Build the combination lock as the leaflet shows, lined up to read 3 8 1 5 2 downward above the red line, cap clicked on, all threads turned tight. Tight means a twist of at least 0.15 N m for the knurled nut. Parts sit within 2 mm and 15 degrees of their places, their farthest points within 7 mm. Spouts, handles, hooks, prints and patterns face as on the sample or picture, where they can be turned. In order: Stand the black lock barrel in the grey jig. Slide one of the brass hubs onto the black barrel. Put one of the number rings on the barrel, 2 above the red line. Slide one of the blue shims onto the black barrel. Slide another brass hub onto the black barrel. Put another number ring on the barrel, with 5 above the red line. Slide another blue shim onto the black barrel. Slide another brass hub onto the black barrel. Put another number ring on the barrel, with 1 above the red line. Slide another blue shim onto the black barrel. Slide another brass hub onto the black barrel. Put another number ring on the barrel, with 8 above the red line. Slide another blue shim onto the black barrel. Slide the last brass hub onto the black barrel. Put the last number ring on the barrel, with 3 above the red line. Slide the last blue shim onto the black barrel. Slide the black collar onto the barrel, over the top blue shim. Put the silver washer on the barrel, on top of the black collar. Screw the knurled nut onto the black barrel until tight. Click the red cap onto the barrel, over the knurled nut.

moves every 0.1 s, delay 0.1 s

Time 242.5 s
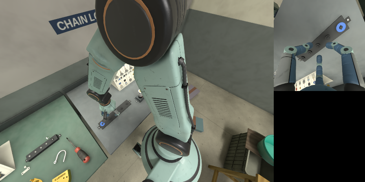C555 R457649309501600501413501549042t500471647i525514647m475515647e501515291

R470515475499505501500
R478512482500504501500
R485508488500503501500
R493504494
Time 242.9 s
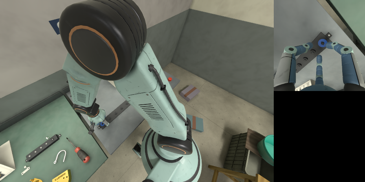C555 R443656298500600501418500557042t500471647i525514647m475515647e488522288

hold
R500500500
hold
hold
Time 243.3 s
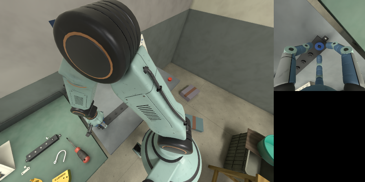C555 R441657297500600500418500557042t500471647i525514647m475515647e487522288

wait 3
R500505502
R500510503
R500512502
R500510501
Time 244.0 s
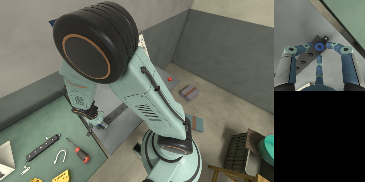C555 R441659297500600500418500557042t500471647i525514647m475515647e486523289

R500505500
hold
hold
hold
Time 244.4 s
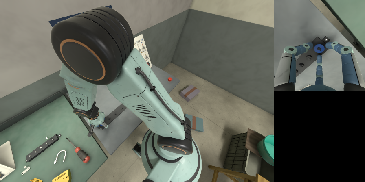C555 R441661298500600500418500557042t500471647i525514647m475515647e484524290

Rt500505500i495497500m504498500
hold
Rt500505500i495497500m504497500
Rt500505500i495497500m505497500
Rt500505500i495497500
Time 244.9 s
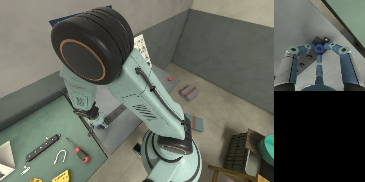C555 R441661298500600500418500557032t500476647i520512647m478512647e484524290

Rt500505500i495497500m505498500
Rt500505500i495497500m505497500
Rt500500499i499500500m505497500
Rt500504498i494496497m505497498
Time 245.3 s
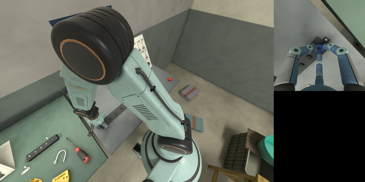C555 R441661298500600500418499557021t500482647i516509648m484509647e484524290

Rt500505497i492495495m506497496
Rt500508498i490494495m507496496
Rt500506498i490494495m508495496
Rt500507498i489494495m509495496
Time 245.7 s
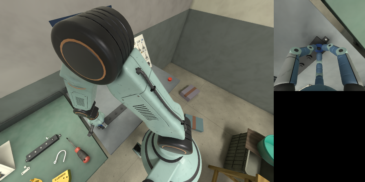C555 R441661298500600500418499557017t500484646i514508646m485508646e484524290

Rt500508497i488493494m511494495
Rt500509496i487492493m512493494
R501496500i486492492m513493493
R501487501
R507477505t500506497i490494495m509495495
R517471514500498500500
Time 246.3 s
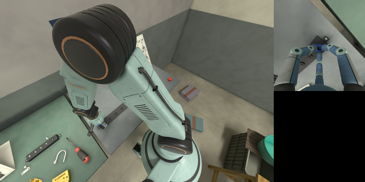C555 R442659298500600500418500557017t500484646i514508646m485509646e486523289

R528470523499496499500
R537472531499495499500t500507497i489494495
R542473535500494500500t500508496i488493493m511494494
R544474536501493500500t500509496i486492493m512493494
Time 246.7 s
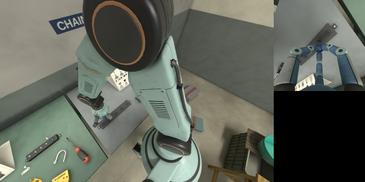C555 R455645309500600499414500552017t500484646i514508647m485508646e506513289

R545475537501493499500t500510495i486492492m513493493
R545476537500493499500
R546477538500493499500
R546478538501493498500
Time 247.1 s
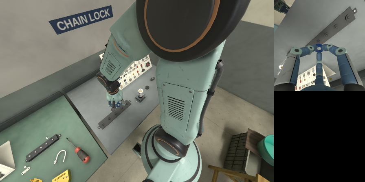C555 R472635323499600499410499544017t500484646i514508647m485508646e518509286

R546481538501493498500
R548483539500493499500
R545486536500493499500
R539489532501494499500
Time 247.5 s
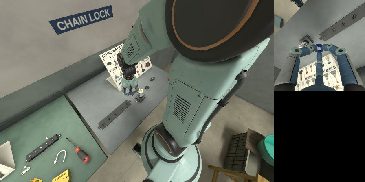C555 R495625341499600499405499532017t500484646i514508647m485508646e526507283

R530493525501495499500
R521496518500496498500
R512498510
Rt500506497i490494495m509495496
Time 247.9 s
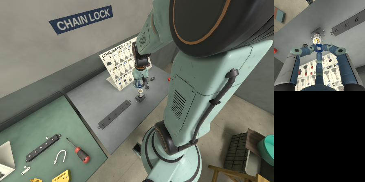C555 R507623350500600499403500526017t500484646i514508647m485508646e526508285

hold
R500500500501500500500
Rt500507497
hold
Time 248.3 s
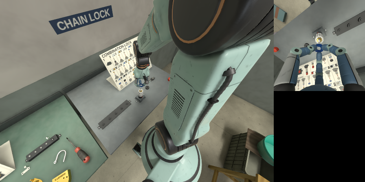C555 R507622350500600500403500526017t500484646i514508647m485508646e526508285

hold
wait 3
R499506500500505500500
R498513500500509500500
R499520500500507500500
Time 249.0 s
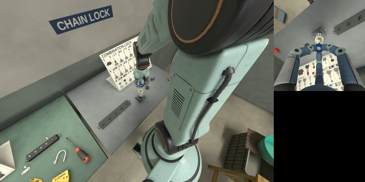C555 R507625351500600500405500532017t500484646i514508647m485508646e525508287

R500524499500503500500
R500524499
R500520500
R500515500
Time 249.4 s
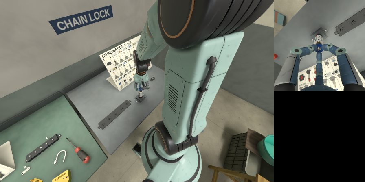C555 R507635350500600500406500535017t500484646i514508647m485508646e523510294

R500511499
R500506499
hold
hold
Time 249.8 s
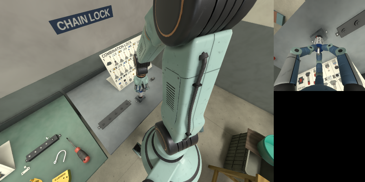C555 R507638350500600500406500535017t500484646i514508647m485508646e522511296

Rt500506498i491495496m508496496
Rt500501499i497498498m503499498
Rt500497500i503502499m498502500
Rt500495500i505503500m497503500
Rt500495501m496503501
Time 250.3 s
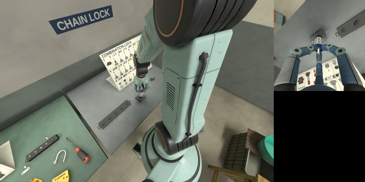C555 R507638350500600500406500535018t500482646i514508646m485509646e522511296

hold
Rt500499500
hold
hold
R500490501t500490500i508505500m492504500
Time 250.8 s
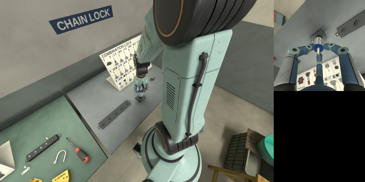C555 R507638350500600500406500535027t500479646i518510647m481511647e522511296

R500480501
R500473501
R500473504500501500500m497502500
R500487515500504500500
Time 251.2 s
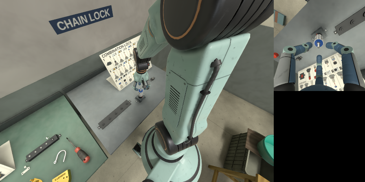C555 R507628351500600500406500535045t500469647i526515647m474515647e524508289

R501504526499506500500
R508522533499505500500
R517535537
R524542533501499500500
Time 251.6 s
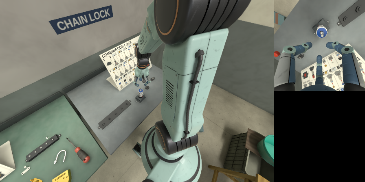C555 R511635365500600499409500541046t500469647i526515647m473515647e522513304

R528545527501496500500
R527542520501494500500
R523536514501494500500
R517526509501495500500
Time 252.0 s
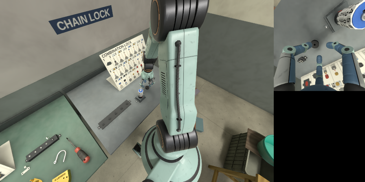C555 R521653374500600499406500535046t500469647i526515647m473515647e523523321

R511517506
R505509503
R502503500500499499500
hold
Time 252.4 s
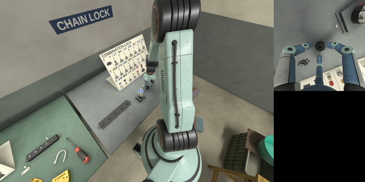C555 R525658376500600500405500532046t500469647i526515647m473515647e524526326

R500500500500500500500
hold
hold
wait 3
R497506502
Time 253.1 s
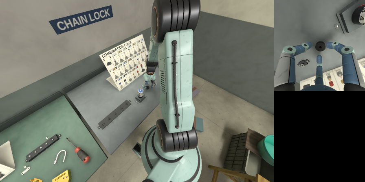C555 R525658376500600500405500532046t500469647i526515647m473515647e524526326

R495513504
R496515503
R498513501
R500507500
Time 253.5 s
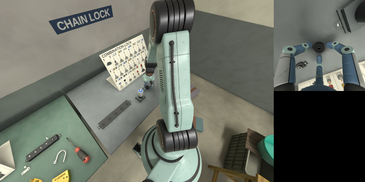C555 R523662377500600500405500532046t500469647i526515647m473515647e524528329

hold
hold
hold
Rt500505500i496497500m505497500
hold
